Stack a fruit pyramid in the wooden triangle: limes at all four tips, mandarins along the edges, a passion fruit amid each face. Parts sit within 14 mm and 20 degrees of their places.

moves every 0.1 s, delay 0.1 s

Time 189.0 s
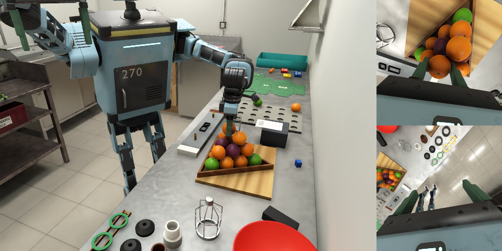C528 R427518389505600493416501446110e381502444 L539613464500600500477500403050e557568538

L500504500
L499502500500500500500
hold
hold
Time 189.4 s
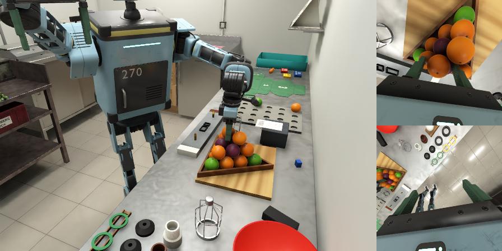C528 R427518389505600493416501446110e381502444 L539616463500600500477500403066e556569537

hold
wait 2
L500494500
L501486500
L502473500
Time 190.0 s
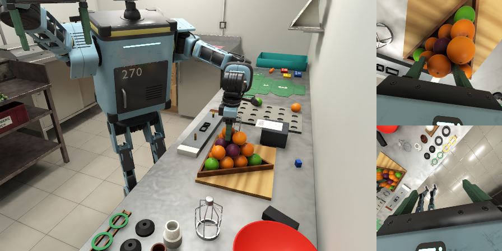C528 R427518389505600493416501446110e381502444 L539614464500600500477500403066e557568537

L504465504500500499500
L517474517499499498500
L531491531499498498500e520494535
L539504539499497498500e522498545
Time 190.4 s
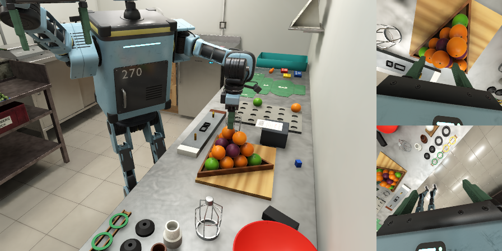C528 R427518389505600493416501446110e381501444 L542603466502600499478500403066e559563540

L540507540498498497500
L540509540498498497500
L539507539498497497500
L539507538498497497500
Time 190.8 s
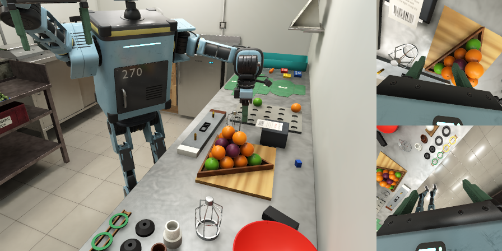C528 R427518389505600493416501446110e381502444 L561606486506600496482497402066e569563565

L540508539498497496500
L540508539498497496500
L539508539498497496500
L539508539498497496500e499490541
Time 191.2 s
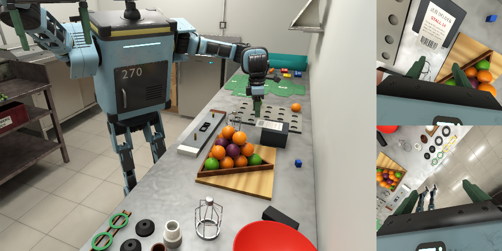C528 R427518389505600493416501446110e381502444 L576609500511599494485495401066e571563580

L540508539498497496500e498489539
L540508539498496497500e496490537
L539509539498496497500
L540506538497497496500
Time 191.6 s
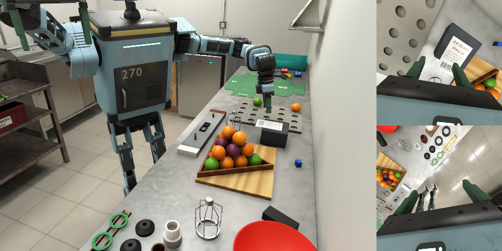C528 R427518389505600493416501446110e381502443 L595613519517598491491493401066e569558601

L539508539498497496500
L540508539498497496500
L540507539498497496500
L539508539498497496500
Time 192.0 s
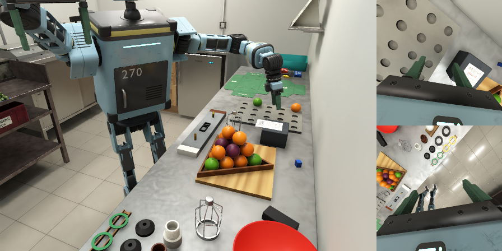C528 R427518389505600493416501446110e381502443 L611616534523597489494490401066e567555610

L539508539498497496500
L540508540498497497500
L539508539498497497500
L539508539498497497500
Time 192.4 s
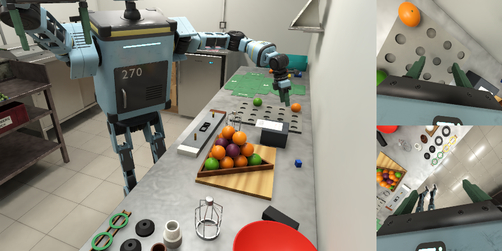C528 R427518389505600493416501446110e381502443 L628619551528595487498487401066e564552616

L538508538498498497500
L533509533499498497500
L526510526
L518509518500499498500
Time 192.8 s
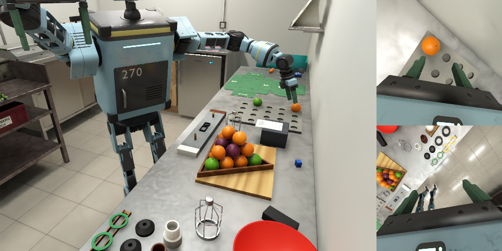C528 R427518389505600493416501446110e381502443 L644622567533593485501484401066e564553617

L511505511
L505502505
hold
hold
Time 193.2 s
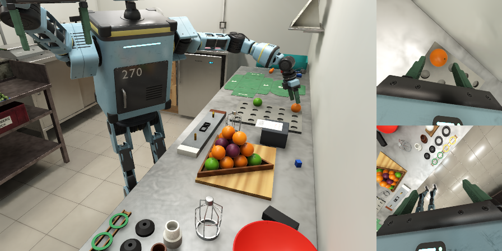C528 R427518389505600493416501446110e381502443 L650625573535593485501484401066e565555615

hold
hold
L501504499
L503509498500500500497
L505517497
